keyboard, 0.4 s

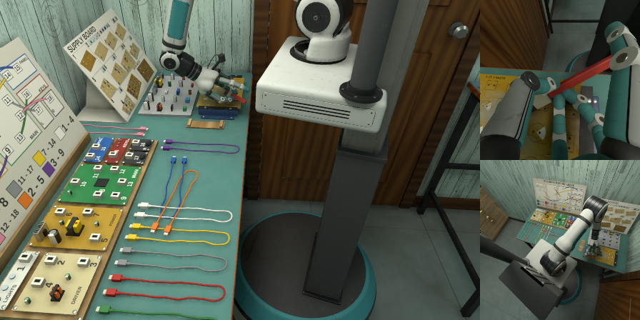R -20 621 1147, 79 60 9, -46 69 -55, 9, tips 0 -14 145, 89 -29 145, 6 10 145, -8 9 145, -89 -29 145. Base. Camera 1461, 1 62 78, 100 -1 0

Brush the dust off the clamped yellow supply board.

> r1 s13 z7 ring 1 0 0
